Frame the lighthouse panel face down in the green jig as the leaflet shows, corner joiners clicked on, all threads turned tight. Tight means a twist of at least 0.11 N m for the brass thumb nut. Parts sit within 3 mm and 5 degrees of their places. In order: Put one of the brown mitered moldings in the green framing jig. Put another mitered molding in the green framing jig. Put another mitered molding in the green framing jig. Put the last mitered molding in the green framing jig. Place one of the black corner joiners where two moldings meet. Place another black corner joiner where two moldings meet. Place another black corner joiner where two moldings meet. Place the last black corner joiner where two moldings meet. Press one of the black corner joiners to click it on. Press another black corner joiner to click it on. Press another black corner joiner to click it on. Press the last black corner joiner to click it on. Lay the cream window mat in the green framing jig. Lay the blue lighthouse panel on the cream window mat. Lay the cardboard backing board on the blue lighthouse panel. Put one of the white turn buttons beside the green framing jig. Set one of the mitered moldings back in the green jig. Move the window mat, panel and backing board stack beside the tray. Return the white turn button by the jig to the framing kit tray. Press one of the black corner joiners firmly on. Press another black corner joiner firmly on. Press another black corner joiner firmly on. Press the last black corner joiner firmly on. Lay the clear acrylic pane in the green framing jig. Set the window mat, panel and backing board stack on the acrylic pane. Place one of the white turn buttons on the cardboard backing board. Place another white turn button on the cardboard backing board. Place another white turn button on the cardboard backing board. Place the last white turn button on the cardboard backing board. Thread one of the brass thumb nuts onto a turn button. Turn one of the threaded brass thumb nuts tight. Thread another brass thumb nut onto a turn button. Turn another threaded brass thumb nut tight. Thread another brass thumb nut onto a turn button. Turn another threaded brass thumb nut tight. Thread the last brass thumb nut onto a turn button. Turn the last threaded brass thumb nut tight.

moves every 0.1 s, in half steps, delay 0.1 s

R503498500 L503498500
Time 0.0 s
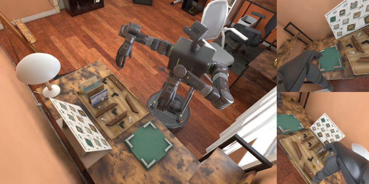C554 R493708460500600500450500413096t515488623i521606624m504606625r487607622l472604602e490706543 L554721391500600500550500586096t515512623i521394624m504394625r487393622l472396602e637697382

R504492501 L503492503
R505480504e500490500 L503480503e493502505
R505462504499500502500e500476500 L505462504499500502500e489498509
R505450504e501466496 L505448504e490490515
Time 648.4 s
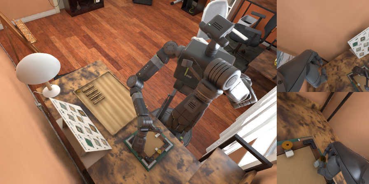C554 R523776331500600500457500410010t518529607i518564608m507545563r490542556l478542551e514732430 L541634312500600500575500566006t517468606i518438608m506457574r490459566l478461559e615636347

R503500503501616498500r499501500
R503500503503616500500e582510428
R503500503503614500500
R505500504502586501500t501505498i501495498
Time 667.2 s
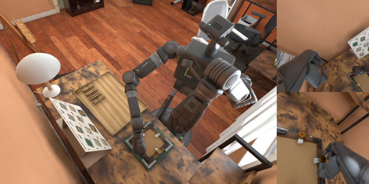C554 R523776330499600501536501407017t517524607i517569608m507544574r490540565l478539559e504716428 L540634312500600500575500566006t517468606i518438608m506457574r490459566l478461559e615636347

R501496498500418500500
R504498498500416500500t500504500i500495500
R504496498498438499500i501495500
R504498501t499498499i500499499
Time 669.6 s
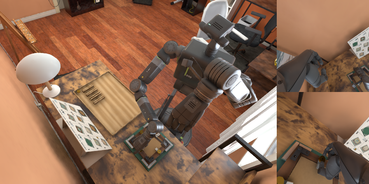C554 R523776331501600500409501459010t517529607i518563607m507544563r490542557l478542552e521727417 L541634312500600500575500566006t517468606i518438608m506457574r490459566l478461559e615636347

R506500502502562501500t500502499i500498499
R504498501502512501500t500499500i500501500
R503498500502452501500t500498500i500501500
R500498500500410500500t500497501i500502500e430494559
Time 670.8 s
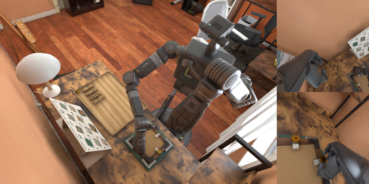C554 R524776330500600501507501400017t517524606i517569607m507543572r490541562l478540556e504719430 L540634312500600500575500566006t517468606i518438608m506457574r490459566l478461559e615636347

R500496497498422499500t500501500i500499500r500499504l501499503
R503496497498420499500t501505500i501495500
R501496498499416502500
R504496498499420502500i500496500
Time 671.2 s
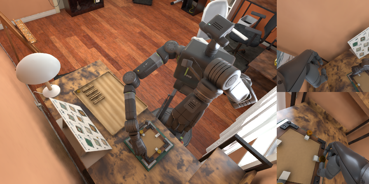C554 R523776330500600501564501423011t517528606i518565607m507543574r490540566l479539559e506714422 L540634312500600500575500566006t517468606i518438608m506457574r490459566l478461559e616636347

R506498500498448499500t500502500i500496500
R503500500t499499499i500498499
Rt499504498i501495498m500500498r500500498l500500498
Rt500508496i501493496m500500497r500500497
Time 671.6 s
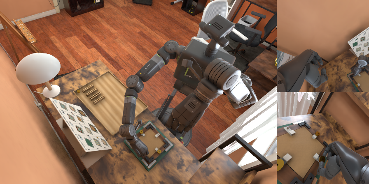C554 R523776330501600500580499440011t518527606i518563607m507543573r490540566l479539559e510714417 L541634312500600500575500566006t517468606i518438608m506457574r490459566l478461559e616636347

R502500501t500507497i501494497m500500497l501500497
Rt500507497i501493497m500500497r500500497
R503500500t500507497i501492497m500500497r500500497l501500498
R503500500500520503500t500508496i501491496m500500497r500500497l500500498
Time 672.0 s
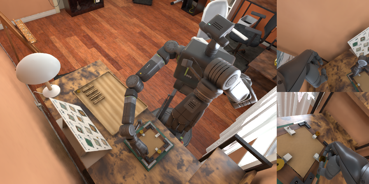C554 R523776330501600500580499439010t518528606i518564607m507543570r491540562l479539556e510714417 L540634312500600500575500566006t517468606i518438608m506457574r490459566l478461559e616636347

R500500500500554503500t500509496i502491496m500500497r500500497l500500498
R502500501500578500500e460500555
R502500501498582499500m500500497r499501497l500501498
R503500503498578499500e480504535
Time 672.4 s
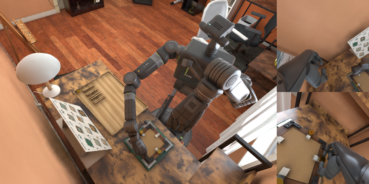C554 R523776330499600501552501415010t517529607i518564607m507543566r491540559l479539554e505714424 L541634312500600500575500566006t517468606i518438608m506457574r490459566l478461559e616636347

R503500503500576500500
R505500504500578500500m500501498r500501499l500501498
R503500503500582500500
R503500503498590499500
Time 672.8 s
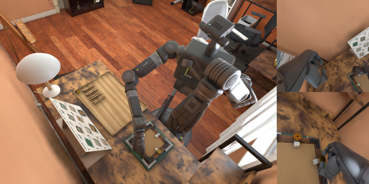C554 R523776330500600501494501400010t517529607i518564607m507544563r490541557l478541551e503717429 L541634312500600500575500566006t517468606i518438608m506457574r490459566l478461559e615636347

R503500503500600500500t502508496m500501499r500501499
R503502503500608500500
R503502503500614503500e564532445
R505502504500616503500
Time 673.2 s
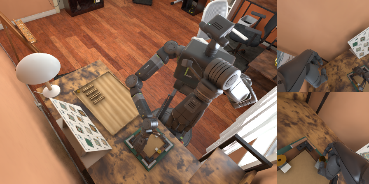C554 R523776330501600500430501429011t517529607i518564607m507545562r490542556l478541551e512724423 L541634312500600500575500566006t517468606i518438608m506457574r490459566l478461559e615636347

R505502504502614501500
R505500504500598500500t501505498i500494498r500501500
R505500504502558501500t500501500i500499500r500501500e545496457
R503498503502506501500t500499500i500501500r500499500
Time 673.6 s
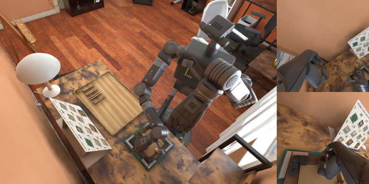C554 R523776331500600499402500482011t517529607i518564607m507545562r490542556l478541551e524726413 L541634312500600500575500566006t517468606i518438608m506457574r490459566l478461559e615636347

R502498501502448501500t500498500r500499500
R502498501500408500500t500497500i500502500
R499498502499388502500t500497500i500503500e420486571
R499496502499386502500i500503500
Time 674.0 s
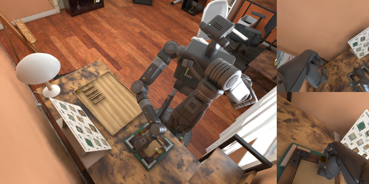C554 R523776331500600501422500438015t517526607i518567607m507545562r490542556l478541551e515725421 L541634312500600500575500566006t517468606i518438608m506457574r490459566l478461559e616636347

R500496500500386500500m500499502r500500501l500499501
R501496498498390499500m500499506r500498503l501498503
R501494498498402499500i499501500r500499506l500499505e455450522
R501496498498412499500m500500506r500499504
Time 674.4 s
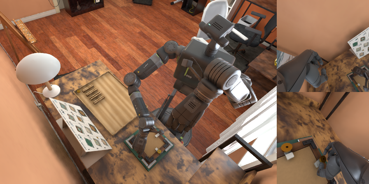C554 R523777330499600501477501403016t517525607i518569607m507544566r490540559l479540553e506720428 L541634312500600500575500566006t517468606i518438608m506457574r490459566l478461559e615636347

R500494497498418499500m499500506r500500503l500500502
R500496497498422499500r500500502l500500502
R498494499498424499500t500501499m500500503r500500504l501499504
R500496497498422499500t500505500i500495501
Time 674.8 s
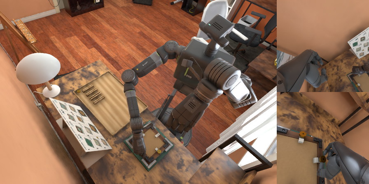C554 R523776330500600501538501408016t517525606i517569607m506544573r490540564l478539558e502713427 L540634312500600500575500566006t517468606i518438608m506457574r490459566l478461559e615636347

R501496498499416502500i500495500
R506498500499420502500i501495500
R506498500498446499500t500497500i501495500
R506500500t500501498i501496498l500500499
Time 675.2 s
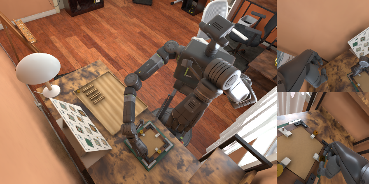C554 R523776330500600500576500436011t517528607i518564608m506544574r490540566l479539560e507713419 L540634312500600500575500566006t517468606i518438608m506457574r490459566l478461559e615636347

R503500500500494500500t500503498i500498498m500500498r500501498l500501498
R502500501t500506499i500498499m500500497r500500497
Rt500504499m500500497l500501498
Ri501496499m500500498r499500498l500500498
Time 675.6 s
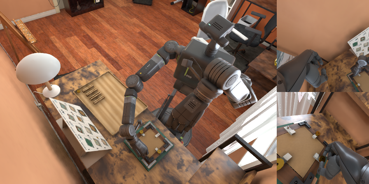C554 R523776330500600500580500440010t518529606i518564608m507544571r490540563l479540557e510713417 L540634312500600500575500566006t517468606i518438608m506457574r490459566l478461559e615636347

hold
R503500500502518501500m500500499r500501499
R502500501502548501500
R502500501499574502500e460496552
R503500503500580500500
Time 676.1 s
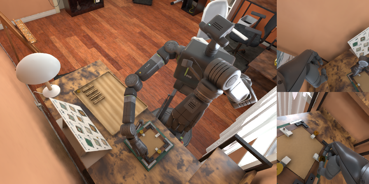C554 R523776330500600501566501425010t518529607i518564608m507544570r490541562l478540556e505713423 L541634312500600500575500566006t517468606i518438608m506457574r490459566l478461559e615636347

R503500503498578499500e476498537
R505500504498578499500
R505500504500578500500
R506500502500578500500
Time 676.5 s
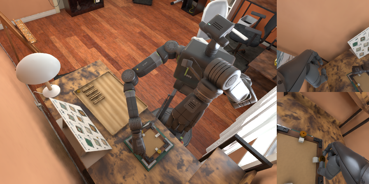C554 R523776330500600501524501403010t517529606i518564608m507544570r490541562l478540556e502713428 L540634312500600500575500566006t517468606i518438608m506457574r490459566l478461559e615636347

R506500502500582500500t501504498i500495498m500500499r500500499l500500499
R506500502500594500500
R506500502500604500500t501505498i501493498m500500498r500501498l500501499
R504500501499612502500e559534448
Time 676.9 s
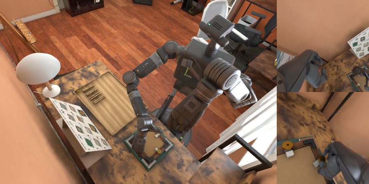C554 R523776330501600501467501406010t517529606i518564608m507544569r490541561l478540555e505718428 L540634312500600500575500566006t517468606i518438608m506457574r490459566l478461559e615636347

R504500501502616501500t501506497i501492497m500500498r500501498l501501499
R506502502502614501500
R506502502502606501500t501506497i501493497l500500499
R506500502502570501500t500502499i500498499r500500501
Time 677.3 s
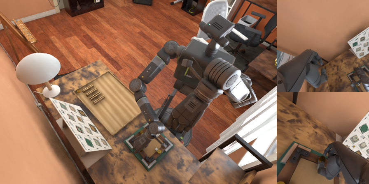C554 R523776331500600499406500465010t517529606i518564608m507544567r490542559l479541554e522724413 L541634312500600500575500566006t517468606i518438608m506457574r490459566l478461559e615636347

R504498501502524501500t500499500i500501500m500500501l500500501
R502498501502466501500t501498500i500501500l500500501e471492518
R500498503502424501500t501497501i500502500
R500496503500402500500t500497500i500502500
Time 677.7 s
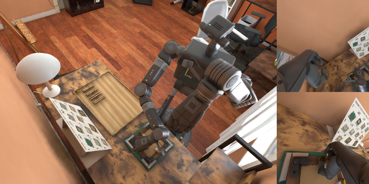C554 R524776330500600500403500476011t516529606i517566608m507544567r490542560l478541554e523724412 L541634312500600500575500566006t517468606i518438608m506457574r490459566l478461559e615636347

R500496503500398500500t500496500i500504500
R500496500500396500500m500500501e434472557
R500496500500396500500t500499500m500500504r500500502l501499502
R500496497498398499500m500500505l501498503
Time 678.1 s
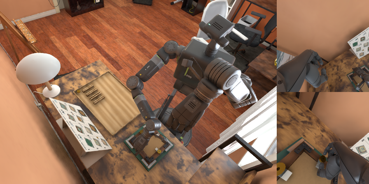C554 R523776331500600501440500420017t517524606i517569608m507544568r490542560l478541555e509721424 L541634312500600500575500566006t517468606i518438608m506457574r490459566l478461559e616636347

R501496498498404499500m500500504
R501496498498412499500m500500503r499500502l500500502
R500496497497422500500l500500502e485462492
R500494497497428500500r500500502
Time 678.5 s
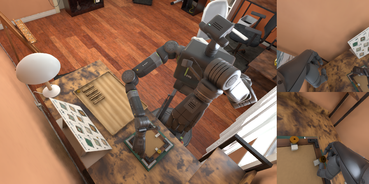C554 R524777330500600501509501400017t517524606i517570608m507544573r490542563l479539558e501712428 L540634312500600500575500566006t517468606i518438608m506457574r490459566l478461559e615636347

R498494499498428499500
R501496498500428500500r500499501
R503498497500424500500
R504498498500416500500r500499501
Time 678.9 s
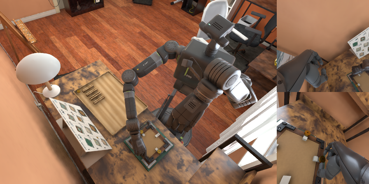C554 R523776330499600500555501417017t517524606i517570608m507544574r490541565l479539559e504712422 L540634312500600500575500566006t517468606i518438608m506457574r490459566l478461559e616636347

R506498500500412500500
R504496501499440502500r500499501
R504496501499474502500
R500498503
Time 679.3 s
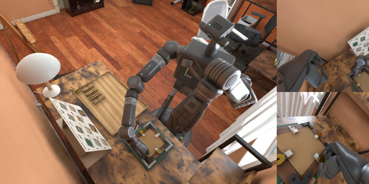C554 R524776329500600500587500451017t517524606i517570608m507544574r490540566l479539559e512711412 L541634312500600500575500566006t517468606i518438608m506457574r490459566l478461559e616636347

hold
R500498503500500500500
R502498501
hold
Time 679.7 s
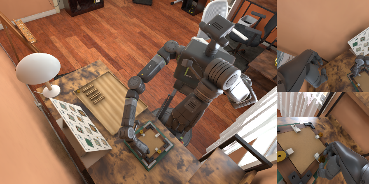C554 R524776330500600500588500452017t517524606i517570608m507544574r490540566l479539559e513711412 L541634312500600500575500566006t517468606i518438608m506457574r490459566l478461559e616636347

R502500501
R499506502
R500508503t501505500i500494499
hold
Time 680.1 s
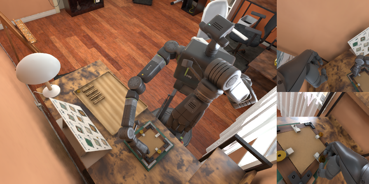C554 R523777330500600500588500453017t517524606i517570608m507544574r490540566l479539559e513711412 L541634312500600500575500566006t517468606i518438608m506457574r490459566l478461559e616636347

R502498501i500495500
Rt500498500i501495500
Rt500501499i501497499
Rt501509496i502491495m500500497r500500497l500501498
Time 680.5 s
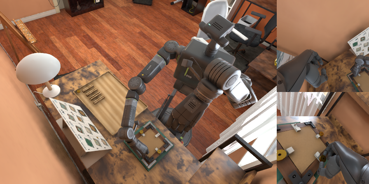C554 R523777330500600500588500453012t517526607i518564608m507544574r490540566l479539559e513711411 L541634312500600500575500566006t517468606i518438608m506457574r490459566l478461559e616636347

Rt501513495i502489494l501500497
Rt500509497i501492496m500500497r500500497l501501497
Rm500500497r500500497l501501498
Rm500500497r500500497l500500498
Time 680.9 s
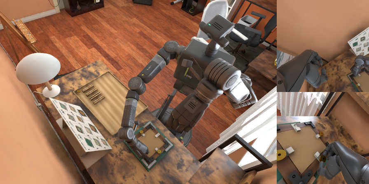C554 R523778330500600500588500452010t518528606i518563608m507544571r490540563l479539556e513711412 L541634312500600500575500566006t517468606i518438608m506457574r490459566l478461559e616636347

Rt501508497m500500497r500500497l500500498
Rm500500497r500501497l500500498
R502498501500516500500
R502498501500544500500m500500497r500501498l500501498
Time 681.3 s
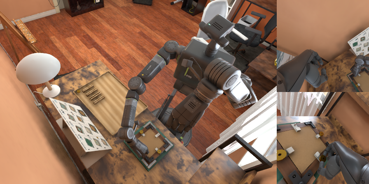C554 R523777330500600500588500452010t518529607i518563608m507544566r490541559l479540553e513712413 L541634312500600500575500566006t517468606i518438608m506457574r490459566l478461559e616636347

R500498503500566500500e452504559
R500498503500574500500i502490496m500501498r500501498
R502496501498560499500t502509496m500501498l500501499
R502496501498532499500t502511495i502488495r500501499
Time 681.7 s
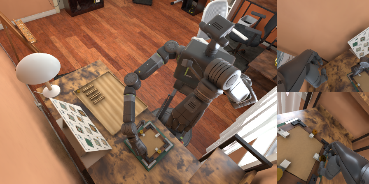C554 R523778330499600501564501423010t516529607i518563608m507544564r490541557l478541552e505712421 L541634312500600500575500566006t517468606i518438608m506457574r490459566l478461559e616636347

Rt503513494i502486493r499501499
R503498500t503515493i502485492
Rt504517492i503483491
R503498500500504500500t504518491i504482490
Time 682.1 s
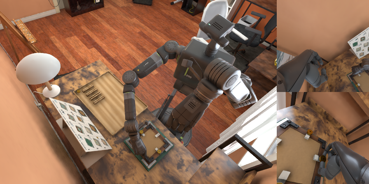C554 R523778330500600500552500415010t516529607i518563608m507545562r490543556l478542551e503712424 L541634312500600500575500566006t517468606i518438608m506457574r490459566l478461559e616636347

R502498501500528500500
R502498501500548500500
R502496501498540499500
hold
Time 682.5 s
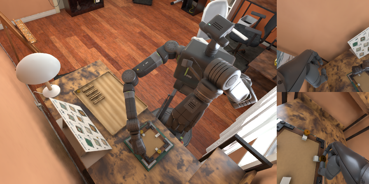C554 R523778330500600500534500406010t516529607i518563608m507545562r489543556l478542551e501711427 L540634312500600500575500566006t517468606i518438608m506457574r490459566l478461559e615636347

hold
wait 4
R500496500502502501500
hold
hold
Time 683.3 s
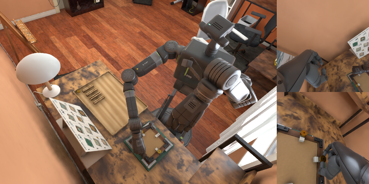C554 R523777330500600500531500405010t515529607i518563608m507545562r489543556l478542551e501710427 L541634312500600500575500566006t517468606i518438608m506457574r490459566l478461559e616636347

hold
R502498501500528500500
R500498503500550500500t506518490
R502496501500542500500e496496505
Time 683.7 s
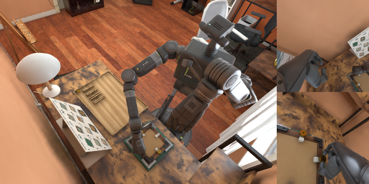C554 R523777330500600500525500403010t515529607i518563608m507545562r489543556l478542551e501710427 L541634312500600500575500566006t517468606i518438608m506457574r490459566l478461559e616636347

R502496501500520500500
hold
hold
hold
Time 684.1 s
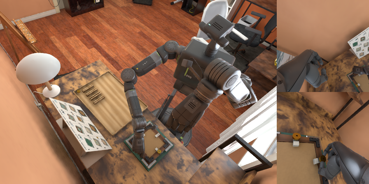C554 R523777330500600500507500400010t515529607i518563608m507545562r489543556l478542551e500710428 L540634312500600500575500566006t517468606i518438608m506457574r490459566l478461559e615636347

Rt503510496i501490496
Rt499500500i500499500
Rt500499500i500501500
Rt500498500i500502500
Rt501497499i500502499
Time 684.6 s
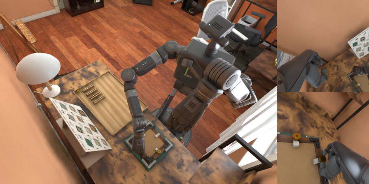C554 R523777330500600500506500400013t515527607i518565609m507545562r489543556l478542551e500710428 L541634312500600500575500566006t517468606i518438608m506457574r490459566l478461559e615636347

Rt500497499i500503499
Rt501496500i500505500m500499504r500500503l501498502
Rt501499500i499504500m500499506r500499504l500499503
Ri499502500m500500506r501497504l501498506
Rt501501500m500500506r500499505l500500504
